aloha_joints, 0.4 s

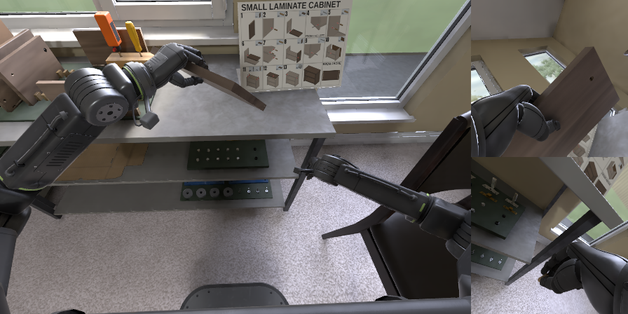R joints 37 54 -65 101 20 -64 78, 514 -287 604, 0 1 -100, 94 -34 0, 2, tips 13 31 105, 20 46 106, 5 45 105, -8 34 54, -18 33 49. L joints 49 46 -38 123 52 -33 17, 536 57 992, 55 -56 -62, -39 48 -78, 9, tips 15 -28 103, 18 -50 106, 3 -49 106, -10 -53 103, -25 -53 92. Torso joints 559. Base. Head -2 52. Camera 128 -3 1222, 61 -2 -79, -4 -100 0
[0.857, 0.805, -0.670, 2.140, 0.910, -0.578, 0.299, 0.11, 0.015, -0.028, 0.103, 0.018, -0.050, 0.106, 0.003, -0.049, 0.106, -0.010, -0.053, 0.103, -0.025, -0.053, 0.092, 0.646, 0.948, -1.141, 1.770, 0.351, -1.109, 1.363, 0.02, 0.013, 0.031, 0.105, 0.020, 0.046, 0.106, 0.005, 0.045, 0.105, -0.008, 0.034, 0.054, -0.018, 0.033, 0.049, 0.559, 0.000, 0.000, 0.000, -0.035, 0.907]

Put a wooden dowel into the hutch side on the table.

[0.662, 0.672, -0.654, 1.932, 0.765, -0.113, 0.126, 0.00, 0.022, -0.074, 0.068, 0.016, -0.021, 0.088, 0.004, -0.031, 0.096, -0.010, -0.053, 0.102, -0.025, -0.053, 0.093, 0.645, 0.948, -1.141, 1.771, 0.350, -1.108, 1.363, 0.00, 0.013, 0.033, 0.104, 0.019, 0.046, 0.105, 0.005, 0.045, 0.105, -0.008, 0.034, 0.054, -0.017, 0.033, 0.049, 0.559, 0.000, 0.000, 0.000, -0.037, 0.907]
